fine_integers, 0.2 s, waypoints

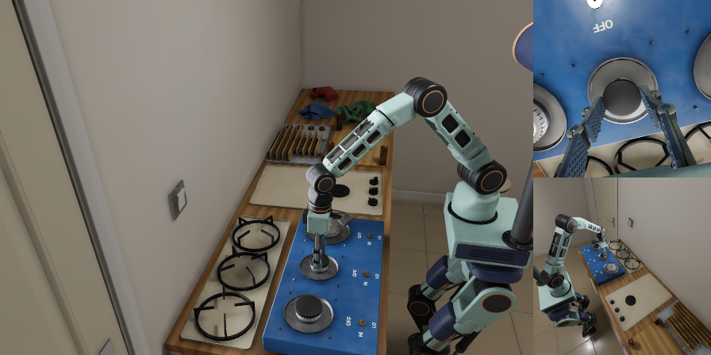R 491 261 970, 0 0 -100, 1 100 0, 58. Base. Camera 339 1294 1886, 24 -82 -51, -97 -25 -5
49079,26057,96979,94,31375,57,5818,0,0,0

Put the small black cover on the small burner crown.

49079,26057,96980,89,31383,57,7239,-1,-8,0
